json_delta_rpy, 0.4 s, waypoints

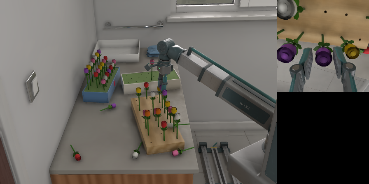R 647 231 184, 2 9 -100, 99 -17 0, 34. Base. Camera -567 1048 983, 76 -42 -49, -50 -87 -3

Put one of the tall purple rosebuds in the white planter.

{"arm": {"position": {"x": 0.2, "y": 0.0, "z": 0.0}, "grip": 0.24}}
